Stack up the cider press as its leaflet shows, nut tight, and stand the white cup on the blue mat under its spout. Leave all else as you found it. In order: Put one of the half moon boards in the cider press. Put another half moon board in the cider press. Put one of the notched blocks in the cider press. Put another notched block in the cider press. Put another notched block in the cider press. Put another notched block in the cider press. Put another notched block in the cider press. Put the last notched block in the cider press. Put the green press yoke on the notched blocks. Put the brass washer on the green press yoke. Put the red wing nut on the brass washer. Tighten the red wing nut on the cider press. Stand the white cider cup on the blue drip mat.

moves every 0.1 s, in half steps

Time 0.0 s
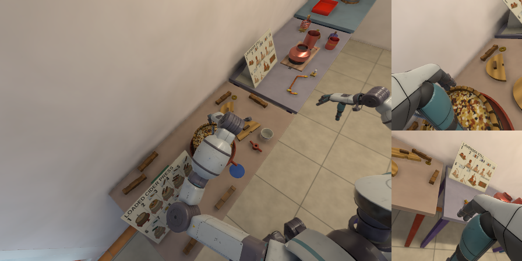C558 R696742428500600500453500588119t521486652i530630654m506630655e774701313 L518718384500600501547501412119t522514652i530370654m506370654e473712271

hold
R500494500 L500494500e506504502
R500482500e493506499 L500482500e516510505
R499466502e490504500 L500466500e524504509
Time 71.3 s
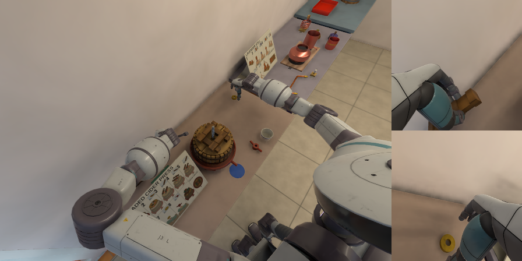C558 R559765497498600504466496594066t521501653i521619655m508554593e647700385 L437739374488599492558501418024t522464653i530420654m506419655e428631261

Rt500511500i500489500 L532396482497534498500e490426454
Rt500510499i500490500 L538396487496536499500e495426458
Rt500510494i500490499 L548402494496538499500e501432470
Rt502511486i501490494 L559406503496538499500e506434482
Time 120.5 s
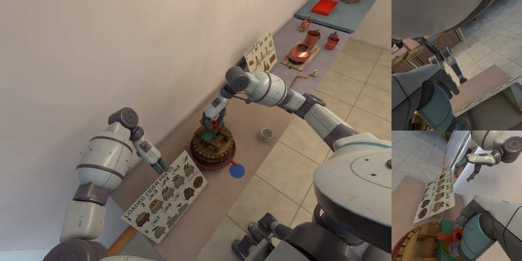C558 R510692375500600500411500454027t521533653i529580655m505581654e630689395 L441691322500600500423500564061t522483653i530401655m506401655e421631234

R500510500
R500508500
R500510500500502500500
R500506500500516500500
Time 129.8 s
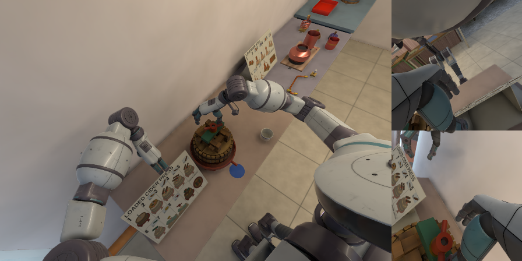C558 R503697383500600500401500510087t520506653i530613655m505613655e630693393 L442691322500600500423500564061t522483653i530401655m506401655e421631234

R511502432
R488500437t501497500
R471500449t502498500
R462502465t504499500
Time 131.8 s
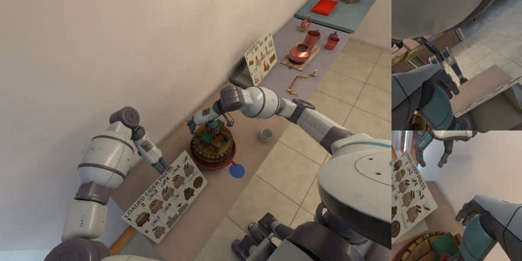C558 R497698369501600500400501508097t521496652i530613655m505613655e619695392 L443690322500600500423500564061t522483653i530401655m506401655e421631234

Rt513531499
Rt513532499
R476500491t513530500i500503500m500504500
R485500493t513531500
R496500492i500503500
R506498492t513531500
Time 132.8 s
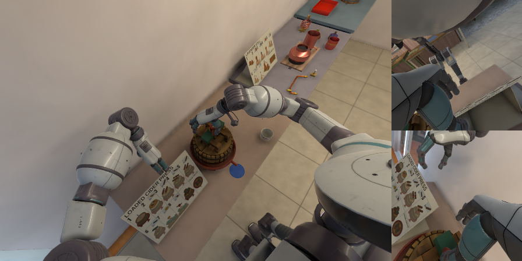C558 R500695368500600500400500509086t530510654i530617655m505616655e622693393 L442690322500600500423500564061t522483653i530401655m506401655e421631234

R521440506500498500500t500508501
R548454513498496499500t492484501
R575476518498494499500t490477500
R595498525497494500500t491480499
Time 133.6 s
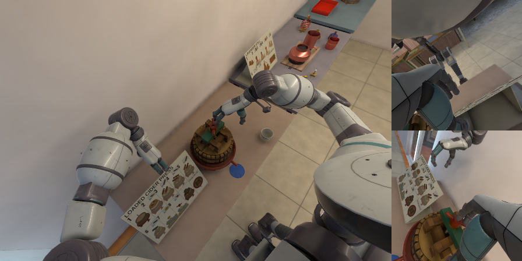C558 R529687375500600499400500501096t522500654i530617655m505617655e658685391 L442691322500600500423500564061t522483653i530401655m506401655e421631234

R600546528497494498500
R596552530496494499500
R592560532497494500500
R585568531497494500500
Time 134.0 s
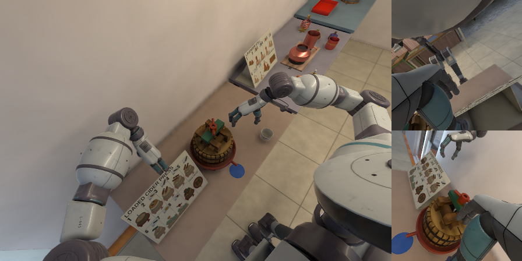C558 R552700381500600497400500496097t522499653i530617655m505617655e688673381 L442691322500600500423500564061t522483653i530401655m506401655e421631234

R579574532500494500500
R574580533500492500500
R571582533501488498500
R572582534501486498500
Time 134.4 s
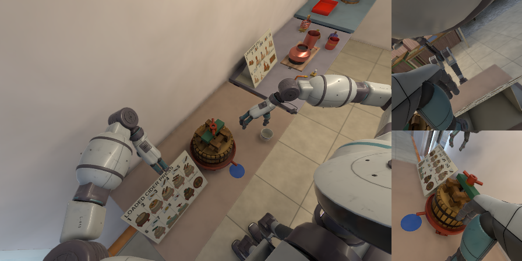C558 R568716388500600497401500489097t522499653i530617655m505617655e704652373 L441691322500600500423500564061t522483653i530401655m506401655e421631234

R572580534503484500500
R572580534503484500500
R572582532503484500500
R572580532503484500500
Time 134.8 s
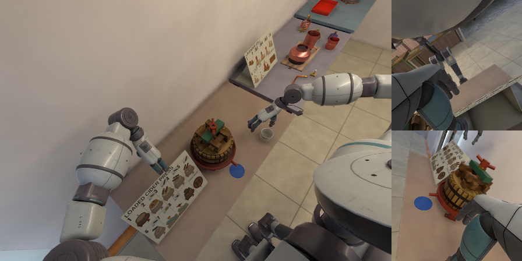C558 R584733395500600499403500478097t522499653i530617655m505617655e707636372 L441691322500600500423500564061t522483653i530401655m506401655e421631234

R572580532503484500500
R566574529503486500500
R557566525501488498500
R544550519
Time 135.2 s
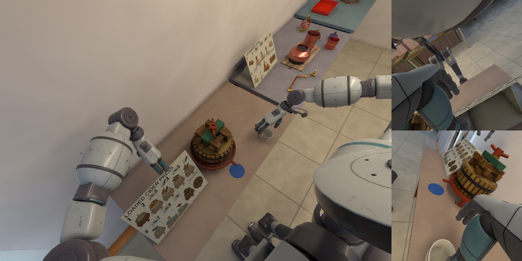C558 R597747401500600500405500469097t522499653i530617655m505617655e707636372 L441691322500600500423500564061t522483653i530401655m506401655e421631234

R532536515500498500500
R517520508
R506508502
hold
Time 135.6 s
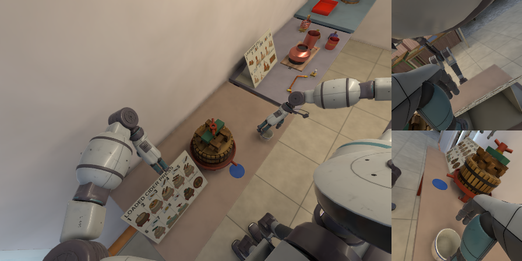C558 R602754403500600500406499467097t522499653i530617655m505617655e707637372 L441691322500600500423500564061t522483653i530401655m506401655e421631234

hold
R498522499
R498546499
R501558498
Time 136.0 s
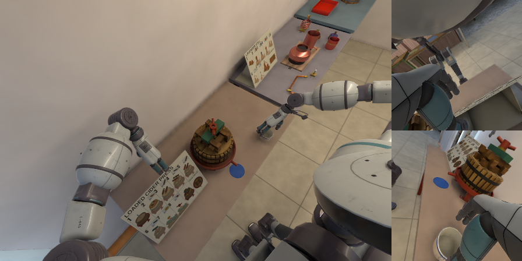C558 R602759403500600500406500467097t522499653i530617655m505617655e708643371 L441691322500600500423500564061t522483653i530401655m506401655e421631234

R499554502
R500544500
R498530499
R500514500
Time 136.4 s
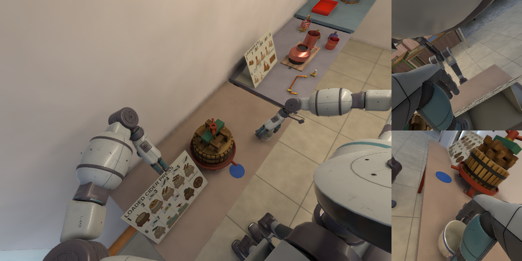C558 R602768403500600500406500467097t522499653i530617655m505617655e708654369 L441691322500600500423500564061t522483653i530401655m506401655e421631234

hold
hold
Rt500502500i500499500m500498500
Rt500505500i500496500m500495500
Rt500508500i500492500m500492500
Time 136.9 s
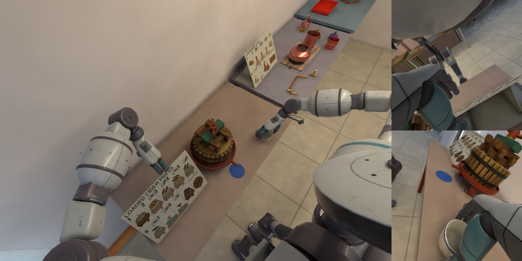C558 R602769403500600500406500467093t522501653i530615655m505615655e707654369 L441691322500600500423500564061t522483653i530401655m506401655e421631234

Rt499510500i500490500m500490500
Rt499511500i500489500m500489500
Rt500511500i500489500m500489500
Rt500510500i500489500m500490500
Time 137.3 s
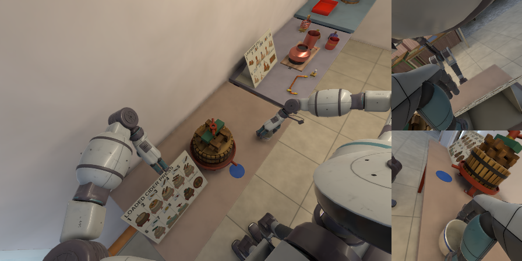C558 R602769403500600500406500467071t521511653i530603655m505602655e707654369 L441691322500600500423500564061t522483653i530401655m506401655e421631234

Rt500504500i500498500m500499500
Rt501518499i500491499m501496499
Rt502532496i499483498m501492498
Rt502535494i499479497m500489497
Rt502536493i499476496m500487497
Rm500486497
Rt503535494
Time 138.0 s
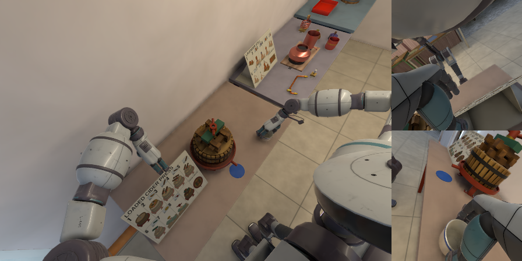C558 R602769403500600500406500467068t521513653i530602655m505601654e707654369 L441691322500600500423500564061t522483653i530401655m506401655e421631234

hold
R498496499500498500500
R498482496
R493468489500496500500
R484466472501494498500
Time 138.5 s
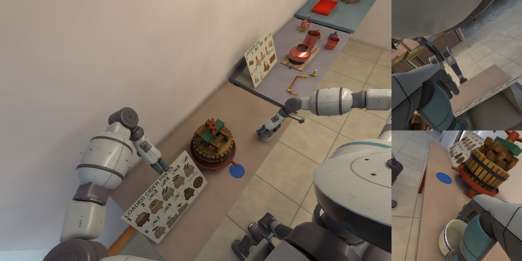C558 R601766402500600500406500465068t521513653i530602655m505601654e708651370 L441691322500600500423500564061t522483653i530401655m506401655e421631234

R471472449501492498500
R461482431498492499500
R452488419498492499500
R448494411498490499500
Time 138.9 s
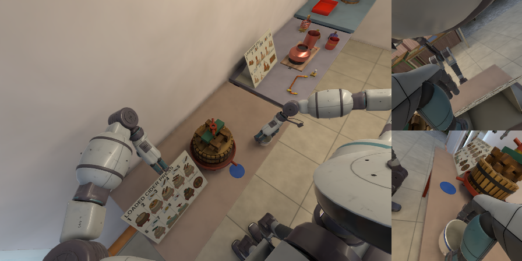C558 R595762391501600500408501461068t521513653i530602655m505601654e707652370 L441691322500600500423500564061t522483653i530401655m506401655e421631234

R447494409499490502500e490540500
R445496408499492502500
R445496408499492502500
R446500407499492502500
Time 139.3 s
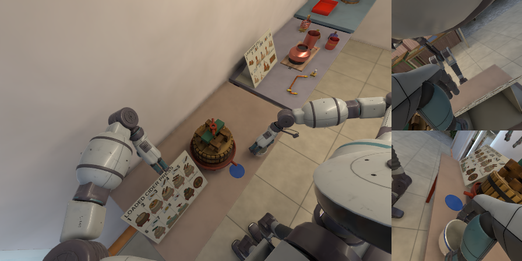C558 R582761369501600500411501454068t521513653i530601655m505601654e705662369 L441691322500600500423500564061t522483653i530401655m506401655e421631234

R444502410499492502500
R444506410499490502500
R443510414499488502500
R446512427499488502500t502536494i500477497m501488498
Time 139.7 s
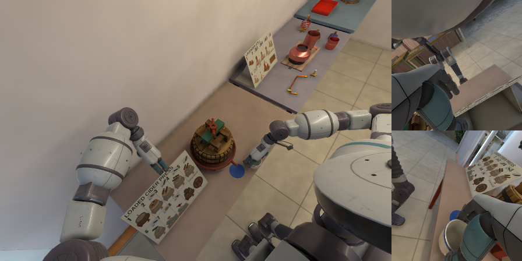C558 R572762353501600500414501449068t521513653i530601655m505601654e699681367 L441691322500600500423500564061t522483653i530401655m506401655e421631234

R452514439499490502500
R461512456
R471510469500496500500
R484504485
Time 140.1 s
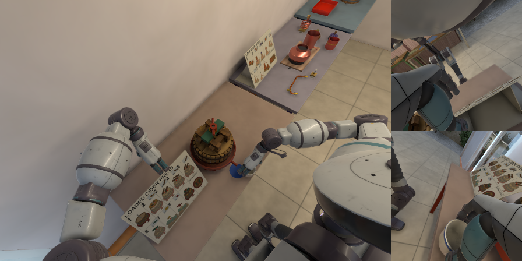C558 R561765340501600500418500443068t521513653i530602655m506601654e692695364 L441691322500600500423500564061t522483653i530401655m506401655e421631234

R494500495
hold
hold
R486506504
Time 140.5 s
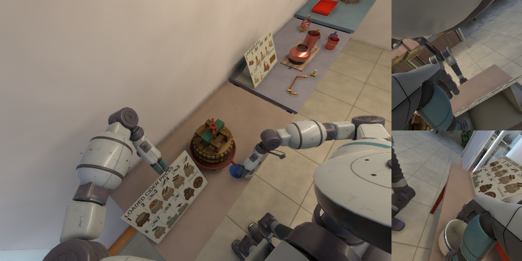C558 R561765340500600500418500443068t521513653i530602655m506601654e691696364 L441691322500600500423500564061t522483653i530401655m506401655e421631234

R470510509
R454508512
R449502513
R452500513
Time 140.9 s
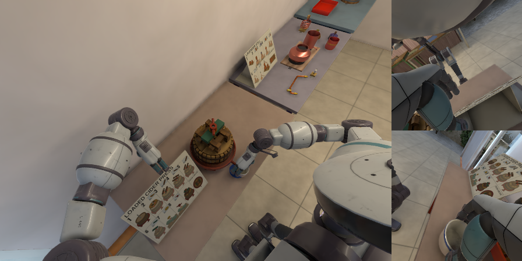C558 R551767342500600499418500443068t521513653i530602655m506601654e683704364 L441691322500600500423500564061t522483653i530401655m506401655e421631234

R461502510
R479508507
R493512502
R501510498
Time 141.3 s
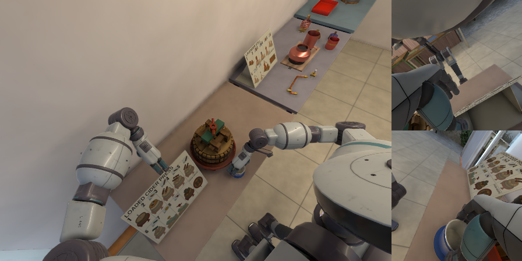C558 R547769343501600499418500443068t521513653i530601655m506601654e678708365 L441691322500600500423500564061t522483653i530401655m506401655e421631234

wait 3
Rt501518498i499488499m500493499
Rt500501500i500500501m500499500
Rt500499500i500501500m500501500
hold
Rt501500500i500500499m500501500
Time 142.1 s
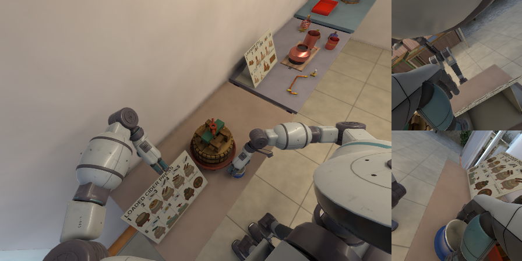C558 R547769343500600500418500443072t520511653i530604655m505603655e678708364 L441691322500600500423500564061t522483653i530401655m506401655e421631234

Rt500499500i500501500m500501500
Rt500496500i500505500m500505500
R500500500t501492500i500509500m500509500
Rt501492500i500509500m500509500
Rt501496500i500504500
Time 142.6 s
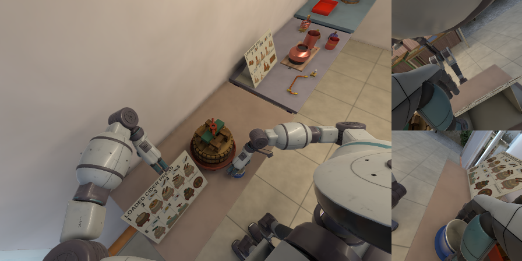C558 R547769343500600500418500443084t521505653i530610655m505610655e678708364 L441691322500600500423500564061t522483653i530401655m506401655e421631234

Rm501502500
hold
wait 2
R500490500
R500472500
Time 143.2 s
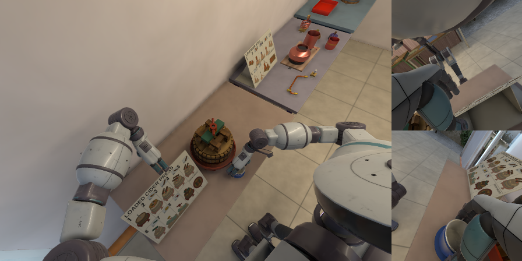C558 R547768343500600499418500443090t521503653i530613655m506613655e678708364 L441691322500600500423500564061t522483653i530401655m506401655e421631234

R502452497
R505438491
R512436479m500499500
R519442464
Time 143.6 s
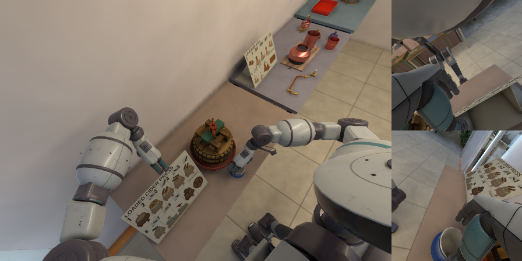C558 R548756341500600500418500443090t521503653i530613655m506613655e680704367 L441691322500600500423500564061t522483653i530401655m506401655e421631234

R523456455500498500500t500501500
R525468456
R521476463
R516478474498502499500
